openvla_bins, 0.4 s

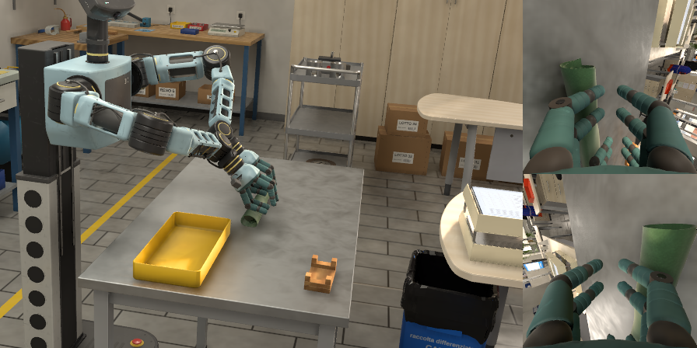R 22 85 1900, 68 73 9, -71 62 34, 20, tips 19 -17 131, 19 19 132, -19 19 131, -19 -17 131. L 20 40 2027, 68 73 8, 70 -62 -35, 15, tips 19 17 131, 19 -15 130, -19 -15 130, -19 17 131. Base. Camera 728, 7 -95 -31

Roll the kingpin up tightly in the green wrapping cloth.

126 109 134 134 119 163 42 128 128 128 128 125 127 128 126 127 128 128 128 147 133 125 128 128 128 44 128 128 128 128 127 129 128 127 129 128 128 128 128 128 128
